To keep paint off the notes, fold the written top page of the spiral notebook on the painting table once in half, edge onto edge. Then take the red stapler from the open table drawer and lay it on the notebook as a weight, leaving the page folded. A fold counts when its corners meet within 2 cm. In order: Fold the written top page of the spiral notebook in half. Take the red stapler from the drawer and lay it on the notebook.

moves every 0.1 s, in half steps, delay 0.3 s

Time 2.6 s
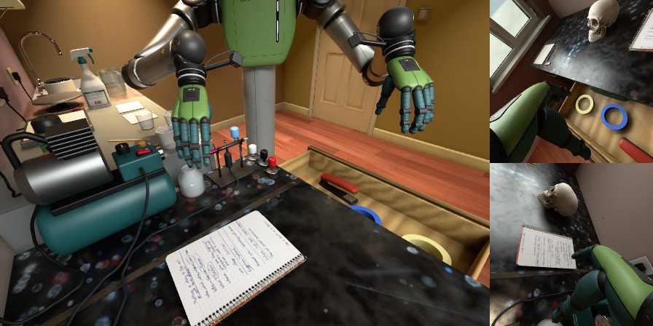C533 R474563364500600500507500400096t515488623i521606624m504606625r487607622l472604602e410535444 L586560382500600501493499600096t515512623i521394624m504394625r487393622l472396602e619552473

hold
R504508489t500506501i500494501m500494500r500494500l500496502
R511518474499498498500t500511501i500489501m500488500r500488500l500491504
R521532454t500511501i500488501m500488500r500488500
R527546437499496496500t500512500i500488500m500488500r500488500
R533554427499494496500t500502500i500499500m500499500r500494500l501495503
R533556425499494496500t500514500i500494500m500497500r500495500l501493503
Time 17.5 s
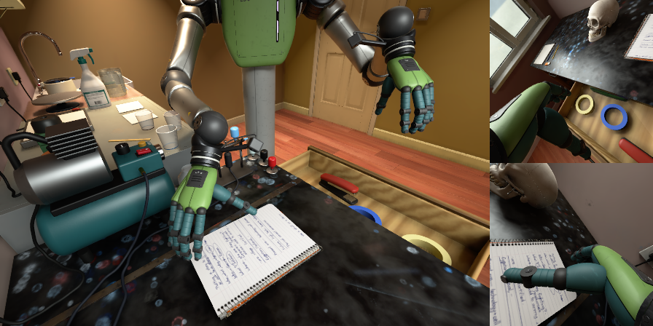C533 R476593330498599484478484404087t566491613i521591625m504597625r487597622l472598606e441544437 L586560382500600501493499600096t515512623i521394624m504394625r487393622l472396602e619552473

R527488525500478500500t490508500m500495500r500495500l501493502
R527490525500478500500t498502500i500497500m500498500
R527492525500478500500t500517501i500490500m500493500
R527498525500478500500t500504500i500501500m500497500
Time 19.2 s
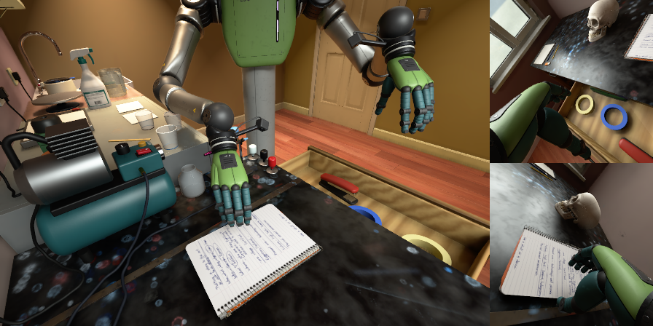C533 R492594345504599484520483404062t515508624i521585625m504585625r488586622l474584611e431548443 L586560382500600501493499600096t515512623i521394624m504394625r487393622l472396602e619552473

Rl500501500e480464480
Rl499506498e484470482
hold
hold
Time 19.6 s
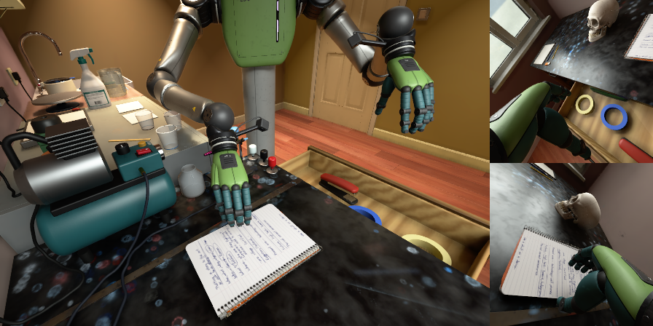C533 R492594345503599484520483404062t515508624i521585625m504585625r488586622l474582611e427542439 L586560382500600501493499600096t515512623i521394624m504394625r487393622l472396602e619552473

R500504500l500501500
R500520500
R500540500
R501550502l499502499
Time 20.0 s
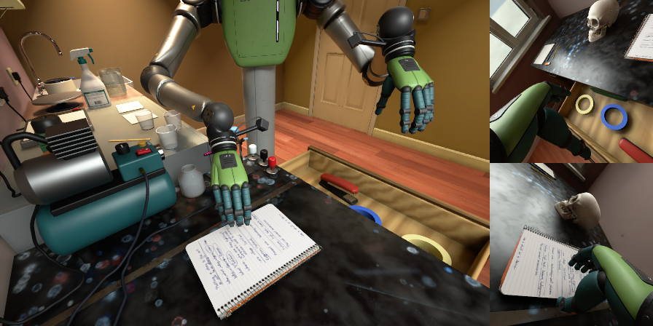C533 R492594345503599484520483404062t515508624i521585625m504585625r488586622l474585610e426540438 L586560382500600501493499600096t515512623i521394624m504394625r487393622l472396602e619552473

R501548502l499502499
R502528499l499501499
Rl500501500
Rl500501500
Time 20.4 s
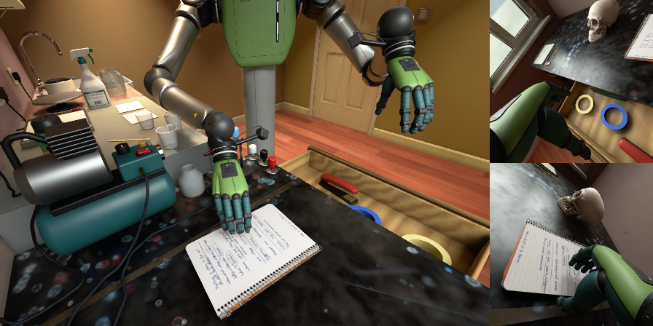C533 R492603345503599484520484403062t515508624i521585625m504585625r488586622l473585610e429543440 L586560382500600501493499600096t515512623i521394624m504394625r487393622l472396602e619552473

hold
R498508501497500500500t501502501l500502499
R498504504489500498500
R500500503480500497500
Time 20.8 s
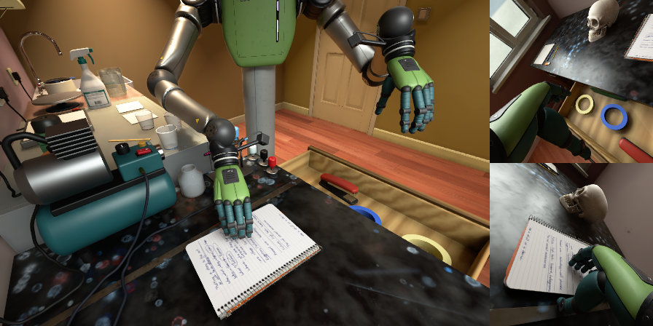C533 R492604345504599484520484403064t515507624i521585625m504585625r488586622l473584611e430543439 L586560382500600501493499600096t515512623i521394624m504394625r487393622l472396602e619552473

R502502496485500496500l500501500
R506504488t501503500l498505498
R506504488
R504500492501500502500t500501500
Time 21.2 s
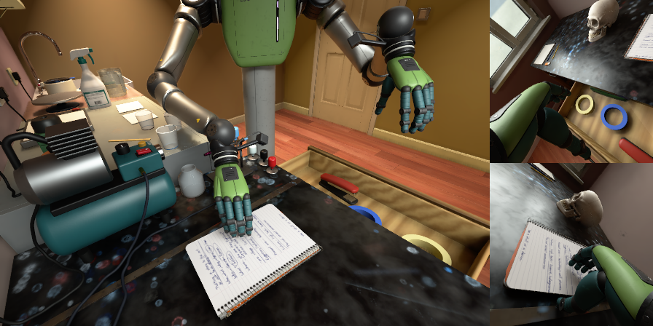C533 R492603345505597476520475405063t515507625i521585625m504585625r488586622l474583611e429546442 L586560382500600501493499600096t515512623i521394624m504394625r487393622l472396602e619552473

R502498493510500503500l500501500e507480480
R504496492518500504500t500501500
R503492490521500504500
R503490490525500506500l500502499
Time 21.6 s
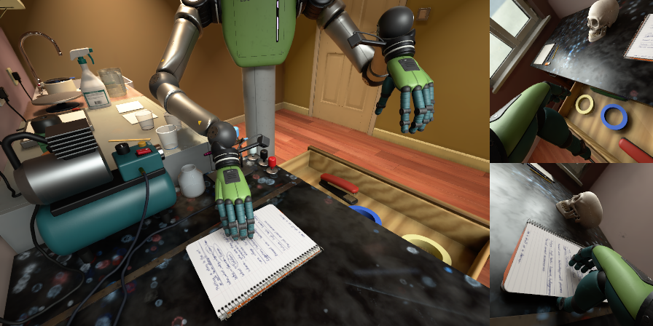C533 R493604343505598479520478405063t515508625i521585625m504585625r488586622l473584611e431544440 L586560382500600501493499600096t515512623i521394624m504394625r487393622l472396602e619552473

R503490490528500507500l500502499
R503486490529500505500
R503480490526500505500l500501500
R506474488518500504500l500501500
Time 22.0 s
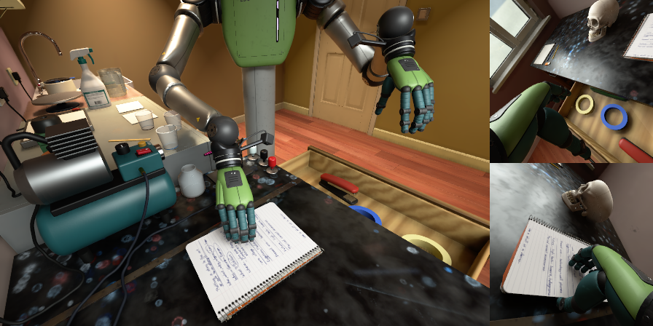C533 R494602342500600497521497402062t515508625i521585625m504585625r488586622l474584611e436537433 L586560382500600501493499600096t515512623i521394624m504394625r487393622l472396602e619552473

R509468488506500501500
R507466490497500500500l499502499
R502478493
R502492496497500500500
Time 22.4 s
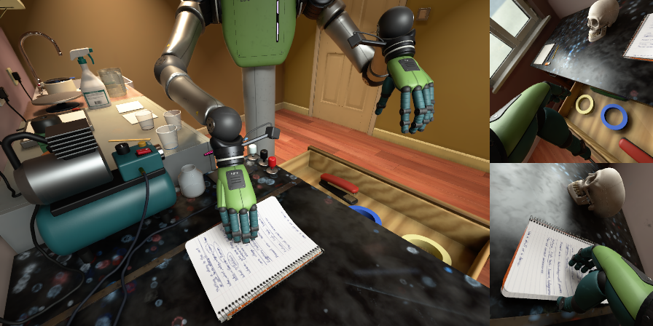C533 R495596340498599510521510403062t515508625i521585625m504585625r488586622l474584611e443531428 L586560382500600501493499600096t515512623i521394624m504394625r487393622l472396602e619552473

Rl500501500
Rl499506498
hold
R502498499
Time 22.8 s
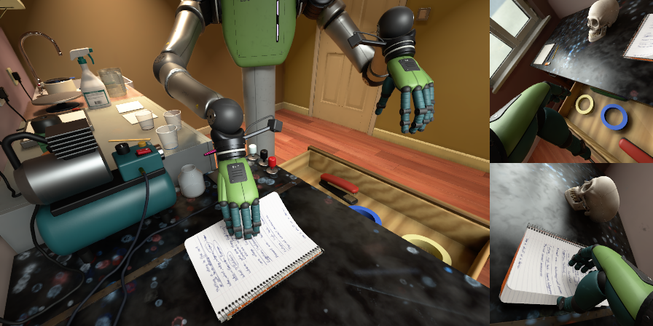C533 R496594339498600508521508403062t515508625i521585625m504585625r488586622l474583611e442531428 L586560382500600501493499600096t515512623i521394624m504394625r487393622l472396602e619552473

R507484490493502498500l500501500
R514468479485502496500
R517462472479502496500
R520464470476500495500l499502499
R521468469476500495500
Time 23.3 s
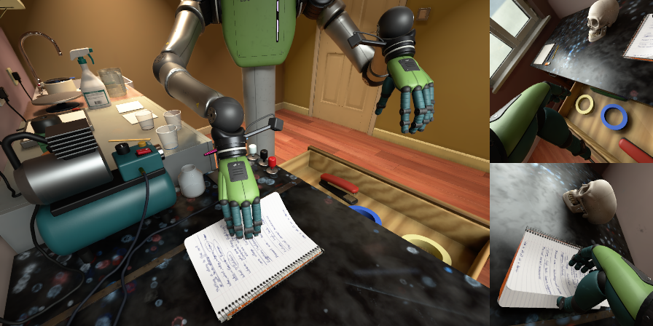C533 R497590336500600503520503402062t515508625i521585625m504585625r488586622l473585610e442530428 L586560382500600501493499600096t515512623i521394624m504394625r487393622l472396602e619552473

R525474466474500495500e508496497
R525482466474500495500l500501500
R523490467474500495500l500501500
R519498473476500495500
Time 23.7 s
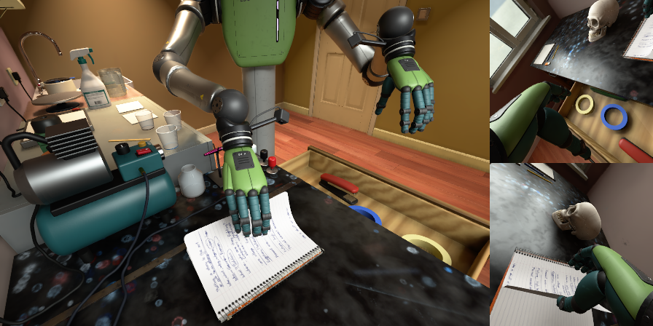C533 R502583329503599485520484403062t515509625i521585625m504585625r488586622l473584611e443530427 L586560382500600501493499600096t515512623i521394624m504394625r487393622l472396602e619552473

R519504476479500496500l500502499
R518508471485500496500
R521510469490500497500
R519516468490500497500l500501500
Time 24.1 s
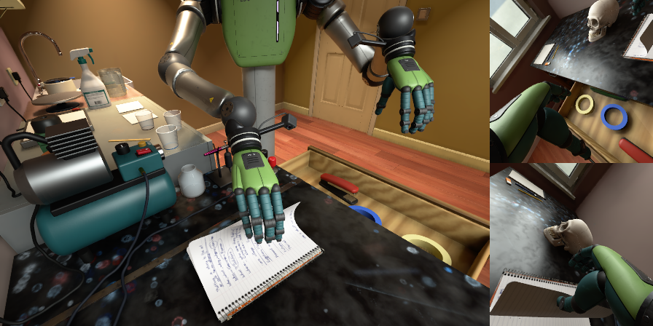C533 R506582322507594468519467407062t515509625i521585625m504585625r488586622l473584611e447532428 L586560382500600501493499600096t515512623i521394624m504394625r487393622l472396602e619552473

R515524474488500497500l499505498
R510528487486500498500
R504530499484500499500
R500530503483502498500l500501500
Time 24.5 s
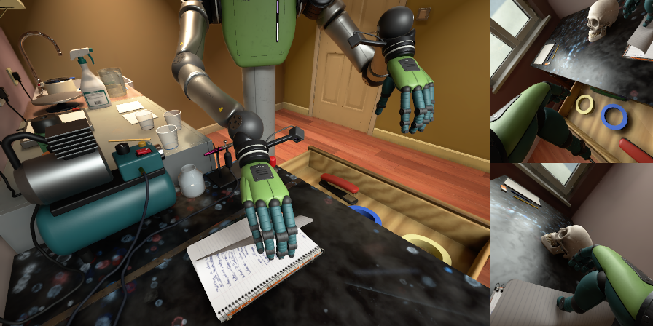C533 R511586315509591460518459411062t515509625i521585625m504585625r488586622l474584611e459531427 L586560382500600501493499600096t515512623i521394624m504394625r487393622l472396602e619552473

R499530506486500498500t500499500
R501518504492500499500
R498506501l499502499
Rl499502499
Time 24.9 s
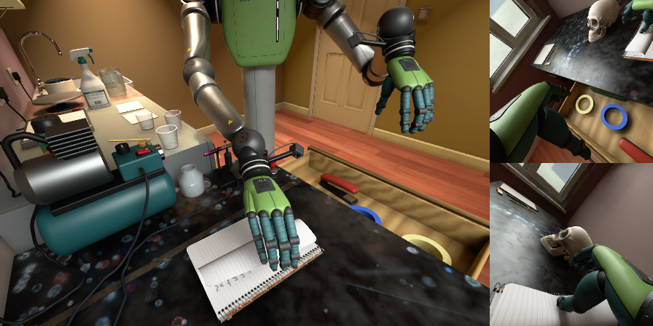C533 R511592315510586450517449416062t515508625i521585625m504585625r488586622l474585610e464537431 L586560382500600501493499600096t515512623i521394624m504394625r487393622l472396602e619552473

Rl499501499
Rl500501500
Rl500501500
Rt502514500
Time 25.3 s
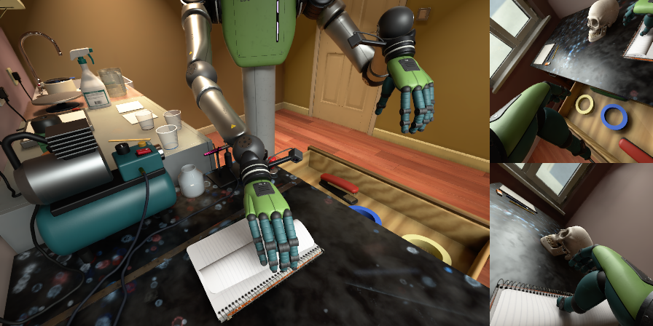C533 R511592315510586449517448416062t515508625i521585625m504585625r488586622l473583611e464538431 L586560382500600501493499600096t515512623i521394624m504394625r487393622l472396602e619552473

Rt503526500
Rt503525500
hold
hold
hold
